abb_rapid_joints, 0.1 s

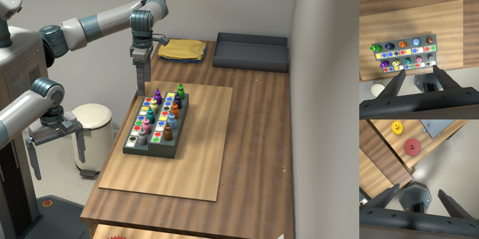R joints 104 56 -80 129 -70 102 -71, 440 -265 248, 0 0 -100, -54 -84 0, 128. L joints 103 51 -79 124 109 -103 91, 467 241 257, 0 0 -100, 24 -97 0, 90. Torso joints 643. Base. Camera 1209 -1159 1211, -32 75 -57, 92 40 0
T_ROB_R: MoveAbsJ [104.1,55.8,-79.6,129.2,-69.8,101.7,-71.3], vmax, fine, tool0;
T_ROB_R: g_MoveTo 128.0;
T_ROB_L: MoveAbsJ [103.3,50.7,-78.6,124.4,109.2,-102.7,90.9], vmax, fine, tool0;
T_ROB_L: g_MoveTo 90.2;
Set_torso [643.2];
Set_base [0.0,0.0,0.0];

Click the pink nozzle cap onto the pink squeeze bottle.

Stop;
